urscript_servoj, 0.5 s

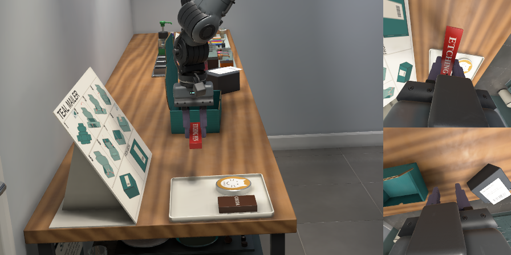R joints -39 31 -20 120 -28 -70 55, 134 -213 163, 0 0 -100, 12 -99 0, 40. L joints -66 38 15 101 -33 -28 -32, 8 480 127, 0 0 -100, -98 -18 0, 29. Torso joints 738. Base. Camera -267 1851 607, 19 -93 -32, -98 -19 -5
servoj([-0.6854, 0.5479, -0.3472, 2.0944, -0.4887, -1.2137, 0.9613]) # right
rq_move(146) # right
servoj([-1.1583, 0.6717, 0.2697, 1.7677, -0.5816, -0.4887, -0.5618]) # left
rq_move(176) # left
set_torso([0.738])
set_base([0.000, 0.000, 0.0000])

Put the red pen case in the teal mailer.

servoj([-0.6848, 0.5485, -0.3477, 2.0936, -0.4879, -1.2129, 0.9611]) # right
servoj([-1.1125, 0.5302, 0.0099, 1.9760, -0.3377, -0.7779, -0.6921]) # left
rq_move(183) # left
